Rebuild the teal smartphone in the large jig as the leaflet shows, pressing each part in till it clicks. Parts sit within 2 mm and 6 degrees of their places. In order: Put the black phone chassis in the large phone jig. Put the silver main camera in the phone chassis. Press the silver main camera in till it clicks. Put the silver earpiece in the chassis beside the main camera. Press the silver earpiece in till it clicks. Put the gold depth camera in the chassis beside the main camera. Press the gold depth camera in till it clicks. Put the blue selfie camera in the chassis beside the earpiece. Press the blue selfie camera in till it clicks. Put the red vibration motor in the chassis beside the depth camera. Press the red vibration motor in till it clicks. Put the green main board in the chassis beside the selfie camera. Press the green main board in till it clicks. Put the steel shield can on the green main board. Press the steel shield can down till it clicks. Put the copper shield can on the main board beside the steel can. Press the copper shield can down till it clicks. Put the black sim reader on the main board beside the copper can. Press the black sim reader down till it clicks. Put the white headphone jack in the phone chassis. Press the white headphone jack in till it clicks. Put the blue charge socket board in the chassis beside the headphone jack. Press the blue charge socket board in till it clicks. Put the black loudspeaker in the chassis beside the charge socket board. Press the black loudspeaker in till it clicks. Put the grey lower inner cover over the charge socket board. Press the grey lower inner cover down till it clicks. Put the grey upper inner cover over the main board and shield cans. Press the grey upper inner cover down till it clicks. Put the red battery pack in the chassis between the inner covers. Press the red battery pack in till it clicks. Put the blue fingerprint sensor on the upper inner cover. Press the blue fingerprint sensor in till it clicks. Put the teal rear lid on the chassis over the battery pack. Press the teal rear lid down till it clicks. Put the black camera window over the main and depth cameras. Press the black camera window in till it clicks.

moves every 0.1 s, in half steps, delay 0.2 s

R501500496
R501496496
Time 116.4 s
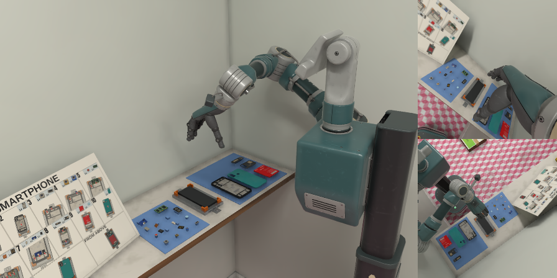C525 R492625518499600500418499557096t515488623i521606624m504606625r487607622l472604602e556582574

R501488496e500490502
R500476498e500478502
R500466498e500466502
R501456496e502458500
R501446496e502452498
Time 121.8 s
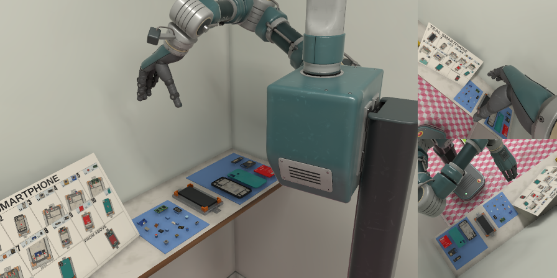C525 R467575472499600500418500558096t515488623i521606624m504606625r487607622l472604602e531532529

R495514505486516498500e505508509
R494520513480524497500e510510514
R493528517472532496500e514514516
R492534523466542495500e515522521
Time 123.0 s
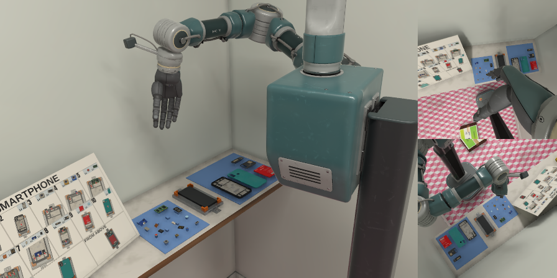C525 R462597489477578442505560580096t515488623i521606624m504606625r487607622l472604602e541545540

R509584584452618474500e544542527
R518588590453622468500e546542526
R528590592455624464500e551544524
R538594593455626462500e549540520
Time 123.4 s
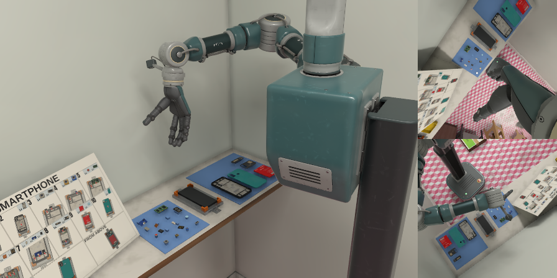C525 R462613506443566450563573525096t515488623i521606624m504606625r487607622l472604602e550553546

R548596593458626459500e552542519
R556596592460624457500e554536515
R564596589461622455500e553536513
R571592585463618455500e549534510
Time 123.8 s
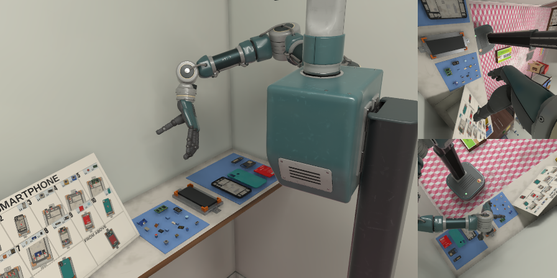C525 R470633527434574485567549444096t515488623i521606624m504606625r487607622l472604602e561560550

R579586578465612456500e549534508
R582582568468606458500e548530506
R581576562470600461500e544528503
R578566555473592465500e542522503
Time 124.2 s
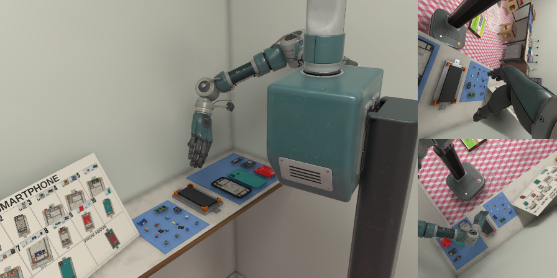C525 R486651544458590509511515402096t515488623i521606624m504606625r487607622l472604602e571567551

R575560549475582468500e538520500
R568550541478572472500e533516499
R562542532482562475500
R552532527485552479500
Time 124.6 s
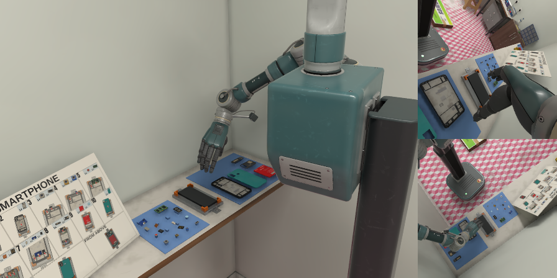C525 R502664554486599507456500410096t515488623i521606624m504606625r487607622l472604602e579570551

R542524519488542486500
R530518513494530489500
R517510507497516493500
R506502501498506498500
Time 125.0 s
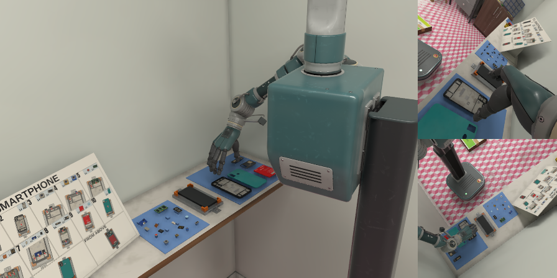C525 R511670559499600501430500428096t515488623i521606624m504606625r487607622l472604602e584572551

hold
R501498496
hold
hold
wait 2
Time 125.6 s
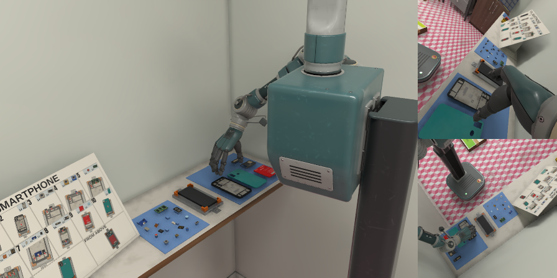C525 R512671560500600500429500430096t515488623i521606624m504606625r487607622l472604602e584572551

R501496494
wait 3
R502508498
R502518500
R502536500e492534499
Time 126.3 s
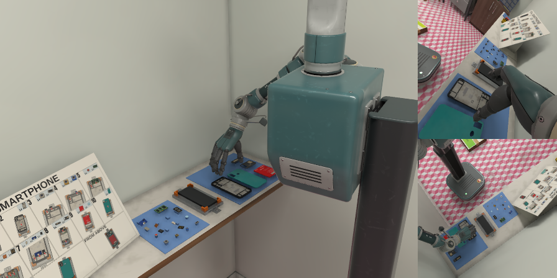C525 R512671559500600500429500430096t515488623i521606624m504606625r487607622l472604602e584572551

R500550498500500502500e492550497
R503560496e488554496
R503554496e480540497
R501542496500500502500e480528497
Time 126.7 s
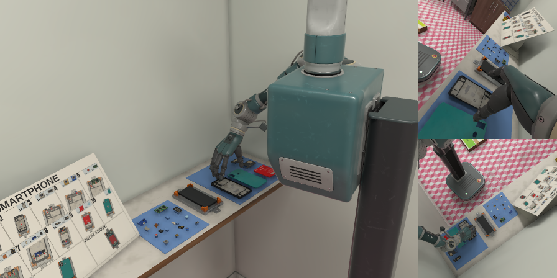C525 R513679560499600499429499430096t515488623i521606624m504606625r487607622l472604602e582580550

R500526498e486524498
R501514496
hold
hold
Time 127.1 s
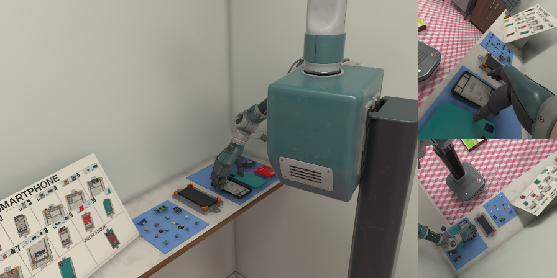C525 R512687560499600499429498430096t515488623i521606624m504606625r487607622l472604602e580584550

hold
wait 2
Ri501500500r500492501l500499501
Ri502500500m501500500r500462496l502480507
Ri502500500m502500500r502437471l505448498
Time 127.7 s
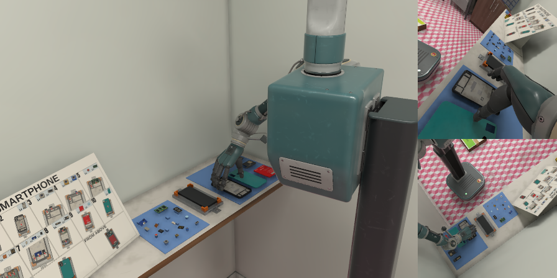C525 R513687560498600499429498430096t515488623i521606624m504606625r488605622l472604602e580584550

Rm502500500r502447450l507438471
Rr502475452l505460452
Rl502487463
Rr501500492l500500483
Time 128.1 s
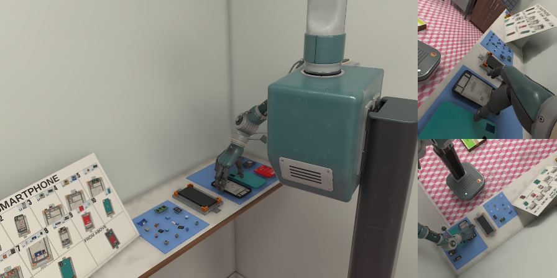C525 R513687560498600499429498430096t515488623i523606624m506606625r489540576l479538578e580584550

Rr501500498
Rt500505501i500492501m500494500r500500498l501501497
Rt500511501m500489500
R499498496t500508501i501493501m500488500
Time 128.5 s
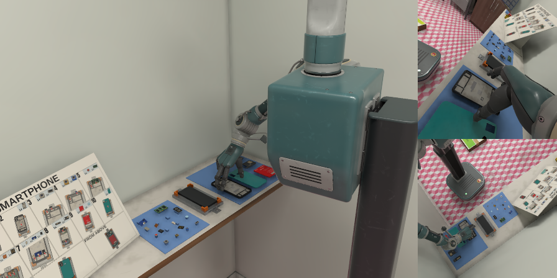C525 R513687560498600499429498430096t515489623i523603625m506605625r490540567l479539560e580584550

Rt500506500i501495500m500495500
Ri500498500
Rt500513501i499494501m500495500r500500498l500500499
R499498496t500503500i500499500m500499500r501500500l500499500
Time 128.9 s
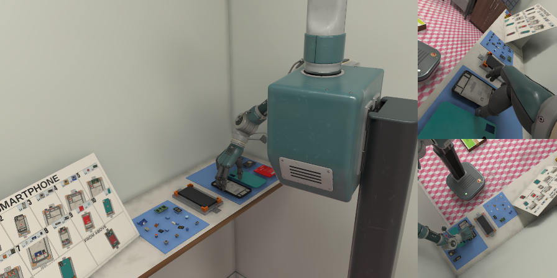C525 R512687560498600499429498430081t515499624i524594626m506595625r490540566l479539559e580584550

Rt500512501i500494501m500494500r500500499l500500499
R499506496t500495499i500501499m500501500r500500501l500500501
R501520496
R501528496t500493499i500503499
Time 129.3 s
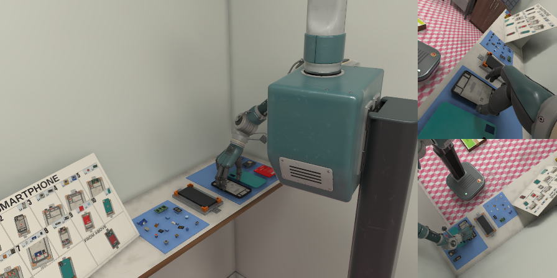C525 R512687559498600499429498430068t515508625i523590626m506590625r490540565l479539559e579585550

R500522498500500500500t500497500
R500510498
hold
hold
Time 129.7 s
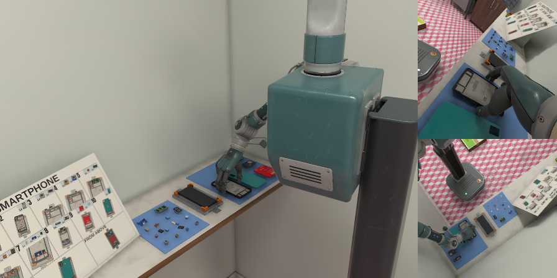C525 R512692560499600499429498430077t515500624i523593625m506593625r490540566l479539560e577588549

hold
Rt500505500i500494500m500495500
hold
Rt500505500i500494500m500495500
Rt500499500i500499500m500495500
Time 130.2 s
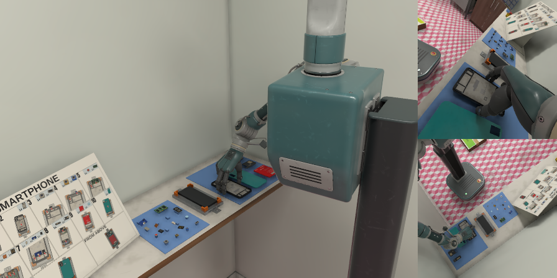C525 R512692559498600499429498430071t515504624i523589625m506589625r490540566l479539560e577588549

Rt500504500i500498500m500499500
Rt500510500i500496500m500497499r500500498l500500498
Rt500516500i500493500m500496499r500500497l501500497
Rm500494499
Rt501514500i500492500m500493500r500500497l501501497
Ri499491500r500500497
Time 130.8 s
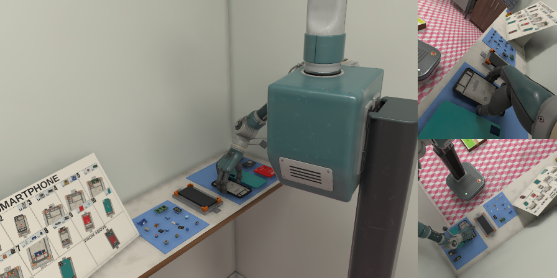C525 R512692560498600499429498430068t515505624i524588625m506588625r490540563l479539557e577588549

Rl500500498
Ri499492500m500493499r500500497l500500498
hold
R501496496r500501497l500501498
R501486496
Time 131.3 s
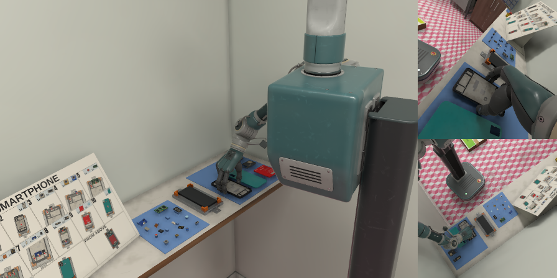C525 R512692559498600499429498430067t515505624i524587625m506588625r490540560l479540554e577588549

R499474496
R485462492r500501499l500501498
R469460481
R438468468
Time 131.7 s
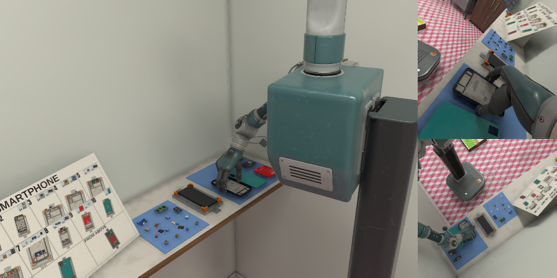C525 R512689559498600499428498430067t515505624i523587625m506587625r490541557l478541552e579585550

R416482456r499501499
R403492450
R405496450
R416502454
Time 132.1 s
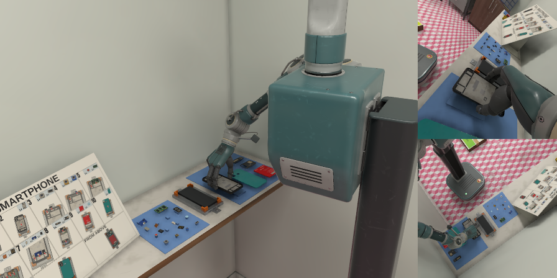C525 R499684553499600499429498430067t515505624i523587625m506587625r490542556l478542551e570584550

R431508461
R454514472
R474518484
R491512492
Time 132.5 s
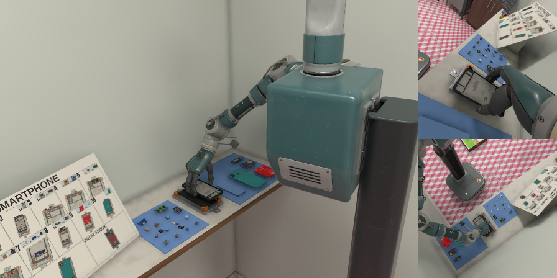C525 R483685545499600498429498430067t515505624i523587625m506587625r490542556l478542551e558586548

hold
hold
hold
hold
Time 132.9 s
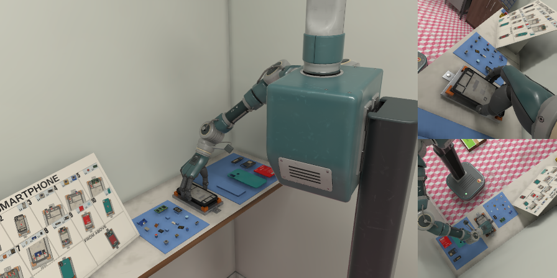C525 R480687544499600499429498430067t515505624i523587625m506587625r490542556l478542551e556588547

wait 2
R504500499505500495500
R506502501509500491500
R502502500509500491500
R500502498
R499502494502500498500
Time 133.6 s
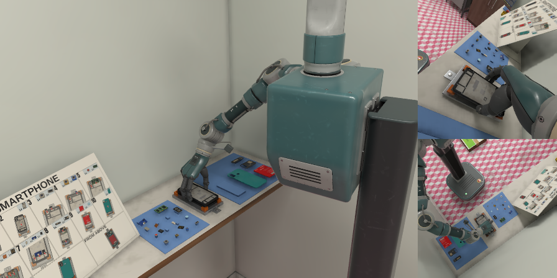C525 R481688545502600502429503430067t515505624i523587625m506587625r490542556l478542551e555586547

R497500493
R495498491
R495496493
R497498493498500502500
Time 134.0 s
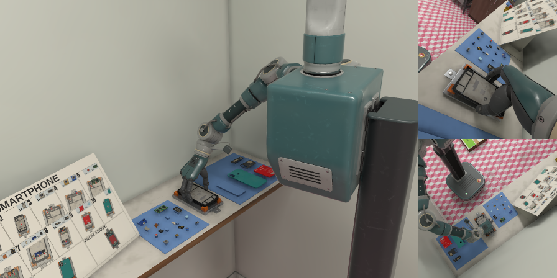C525 R481688544504600504429505430067t515505624i523587625m506587625r490542556l478542551e553586547

R500500498495500505500
R502502498493500507500
R502502498493500507500
R500502498495500505500
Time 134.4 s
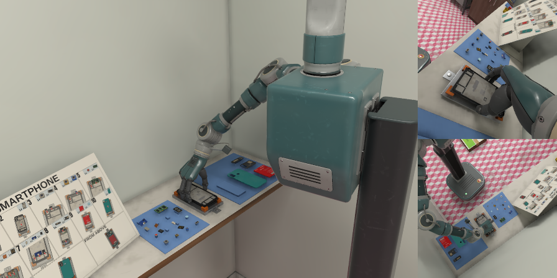C525 R480689544501600501429502430067t515505624i523587625m506587625r490542556l478542551e555588547

R502502498
hold
hold
hold
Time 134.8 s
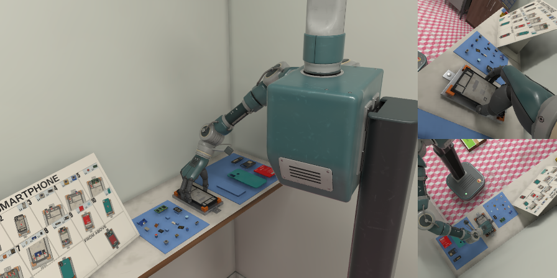C525 R480689544499600498429498430067t515505624i523587625m506587625r490542556l478542551e556589547

Rt500508500i500496500m500497500
Rt500499500i500499500m500499500
Ri500501500m500501500
Rt500499500i500502500m500502500
Rt500499500i500503500m500503500
Rt500498500i500503500m500503500
Rt500497500i500503500m500503500
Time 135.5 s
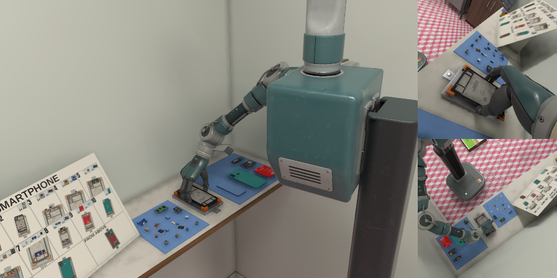C525 R480689544499600498428498430073t515502624i524590625m506590625r490542556l478542551e556589547

Rt500498500i500503500m500503500r500500503l500499503
Rr500499504
Rr501497504l501498506
R501494496t500501500r500499505l500499504
R501488496r500500504l500500503
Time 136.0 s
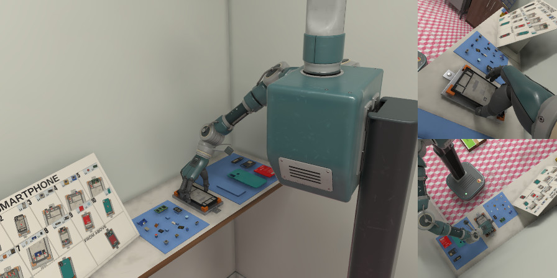C525 R480689544499600498428498430078t515500624i524593625m506593625r490541560l478540554e556589547

R500480498r500501503l500500502
R500472498r500500502
R501472496r500500502l501500501
Rl501500501
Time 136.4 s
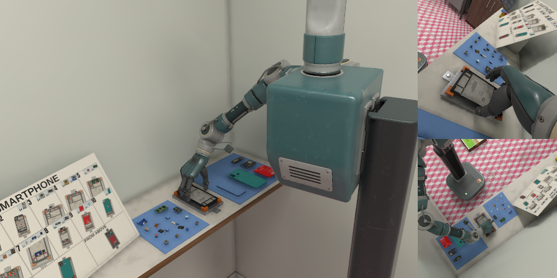C525 R480686544499600498428498430078t515500624i524593625m506593625r490541564l478540558e557587548

R501494496r500500501
hold
hold
Rt500499500i500501500m500499500
Rt500497500i498504500m499486497
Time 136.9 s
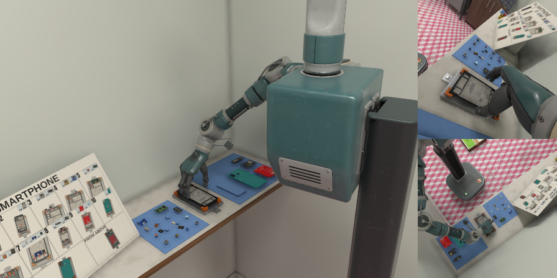C525 R480684544499600498428498430078t515500624i524593625m506593625r490541566l479540559e557585548

Rt500493500i495508500m498467484
Rt500490499i493510499m499456463
Rt500491498i494508498m501469458
Rt500494499m501485471
hold
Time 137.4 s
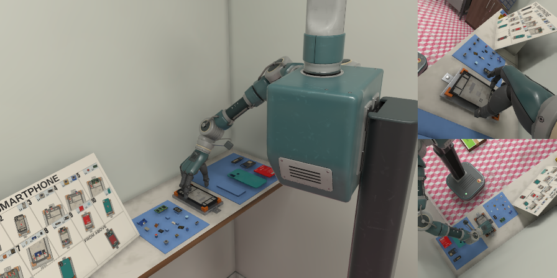C525 R480684544499600498429498430071t515492624i518604625m505551598r490541566l479540559e557585548

Rt500499500m500498493
hold
hold
hold
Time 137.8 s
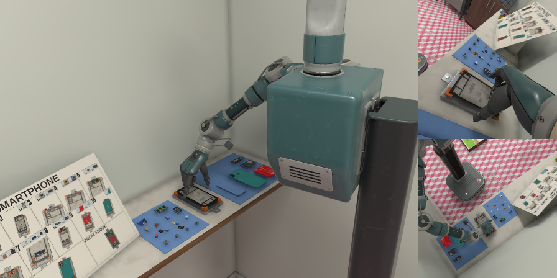C525 R480684544499600498429498430070t515487623i516602625m506544576r490541566l479540559e557585548

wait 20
R503492496t500508501i499497500
R501486496500502500500t500514501i499491500
R496488485500510500500t500515500i500490500
R490496472500518500500t500512495
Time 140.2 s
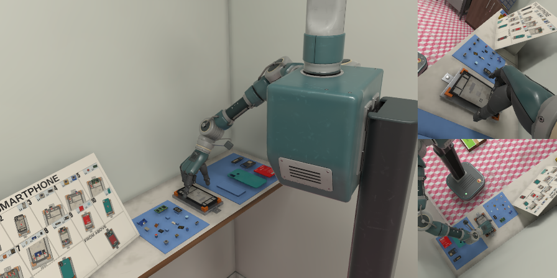C525 R480683544499600498428498430063t515492624i515598626m506543574r490541566l479540559e558585548

R487502457502526500500t500512488i500492490
R484502451502532500500t500511484i500489483
R482502446500536500500t501509488i501490484
R480502446500538500500t501511493i501491491
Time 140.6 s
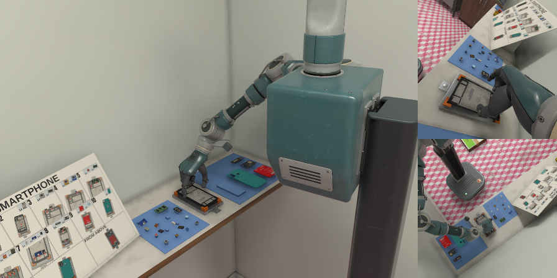C525 R478683538499600499420498441038t515511616i515584621m506543574r490541566l479540559e557581549

R480502446500538500500t501510497i501490497
R480502446500536500500t501511499i501490500
R483502453500532500500t501508500i501489500
R485500457502528502500i501495500e448476481
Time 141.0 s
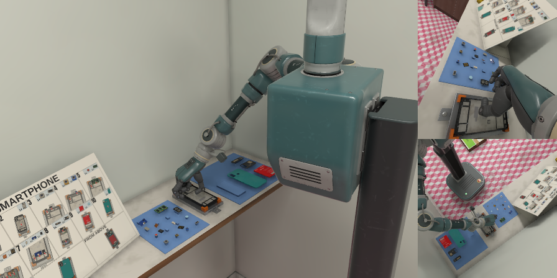C525 R474684528499600499407498463019t517523606i517571608m506543574r490541566l479540559e548574547

R488502462502526500500i501495500e466496486
R487504455500530498500t499496499i500497499e472510487
R484504451500534498500t500501498i501492497m501500498r500500498l500500499e474514488
R482504446500536500500t500501500i500499500m500500501r500500501l500499501e470518485
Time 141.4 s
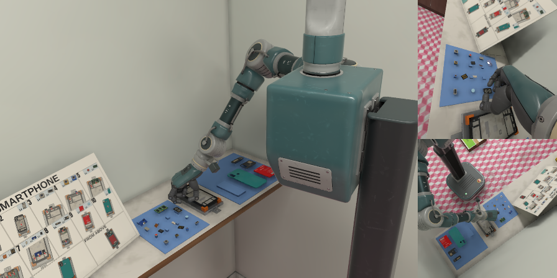C525 R471684520498600499402498483008t518530607i518564608m506543574r490541566l479540559e540571544

R483506445500536500500t501503501r500500501e474528486
R481502444500536500500t500503499i500498499m500501500r500499500l501500500e478534486
R483504445502538498500t500501500i500501500m500501500r500499500l500501500e478544484
R482504446502538500500r499500500e481550483
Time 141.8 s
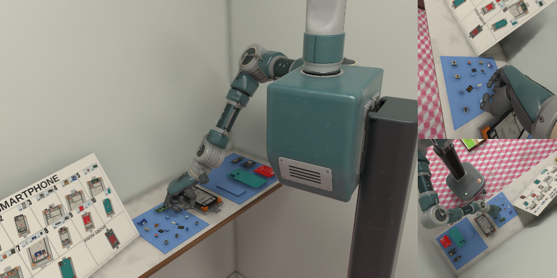C525 R467685510499600499400499508007t518531607i518561608m506543574r490540566l479539560e535576541

R483504445500536500500m500500501r500500501e481552481
R482504446500536500500e480556476
R480504446500536500500l500499500
R480506446500538500500
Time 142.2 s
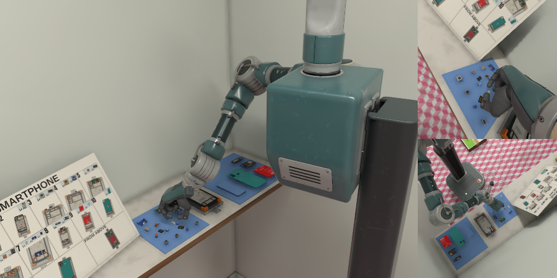C525 R464686500499600499406500533006t517532606i518562607m506544574r490540566l479540560e530586537

R480506446500536500500
R485508453502536500500
R488508462502536500500e464530458
R492510472500530500500
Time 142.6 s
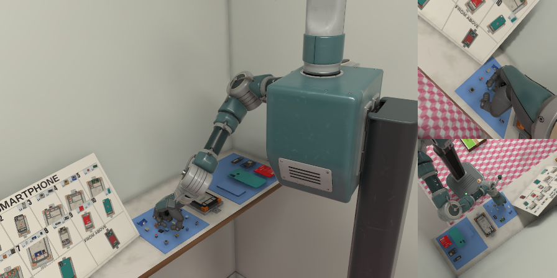C525 R460687490500600499417500556006t517532606i518562607m506544574r490540567l478539560e523595529

R495510483500522500500
R499506494502514498500
R501502496
hold
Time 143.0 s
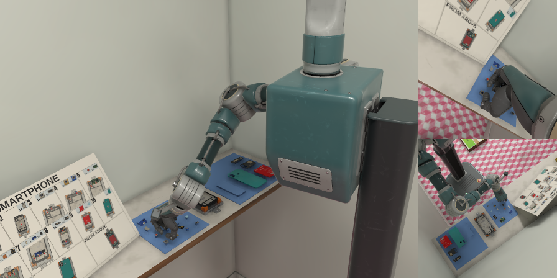C525 R458690485500600499429500571006t517532606i518562607m506544574r490540567l478539560e519599524

hold
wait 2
R500500498
R500514498
R501528496
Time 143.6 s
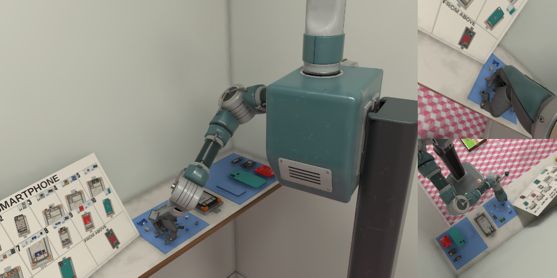C525 R458690485500600500430500572006t517532606i518562607m506544574r490540567l478539560e519599524

R501530496
R501520496
R500510498
hold
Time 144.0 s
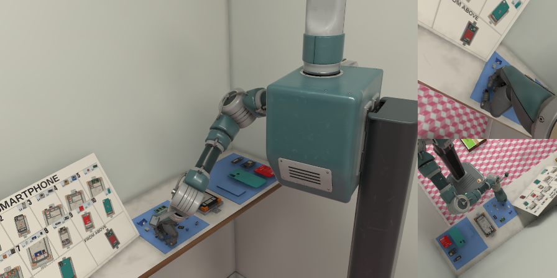C525 R458695485500600500430500572006t517532606i518562607m506544574r490540567l478539560e519602522

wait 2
Rt500505500i500495500
hold
Ri500495500
Rt500499500i500499500
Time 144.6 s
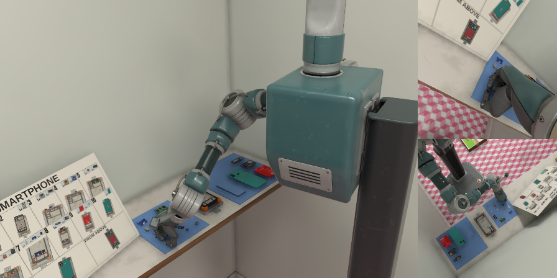C525 R458695485500600500430500572003t517534606i518560608m506544574r490540567l478539560e519603522

Rt500500499i500498499m500500499r500501499l501500499
Rt501501498i501496498m500500497r500500497l501500497
Ri501497498
Rt501503499i501496499m500500497r500500497l501500497
Rt500504499m500500497r500500497l501500497
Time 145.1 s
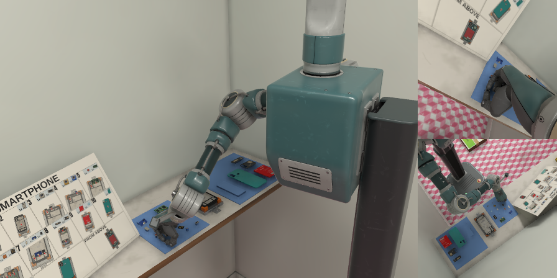C525 R458695485500600500430500572001t518534606i519557608m506544572r490540565l479539558e519603522

Rm500500497r500500497
Ri500496498m500500497r500500497l500501498
R501498496m500500497
R501492496
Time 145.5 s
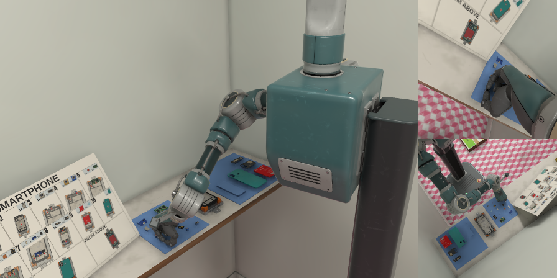C525 R458695485500600500430500572001t518534606i519557608m506544569r491540561l479539554e519603522

R500482500m500501498r500501498l500501499
R502468512e505472519
R503458529e511462530
R506464560500500500500t500504498m500500499r499501499l500501499e527460543
